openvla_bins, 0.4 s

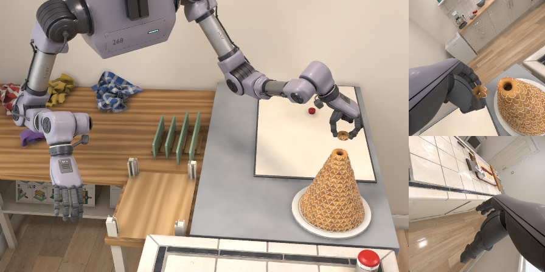R -378 188 1460, -22 87 44, 53 49 -70, 96, tips 15 -12 123, 26 105 124, 5 106 125, -16 106 122, -40 102 103. L 439 -7 1646, 4 81 59, -99 -6 14, 31, tips 15 -22 124, 22 -68 125, 5 -68 125, -12 -42 56, -28 -39 51. Base. Camera 1253, -3 -81 -59

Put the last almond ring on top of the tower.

128 128 128 128 128 128 255 128 128 128 128 128 128 128 128 128 128 128 128 128 128 128 113 149 91 128 124 125 43 128 128 128 128 128 128 128 128 128 128 128 128 128 128 128 128 128 128
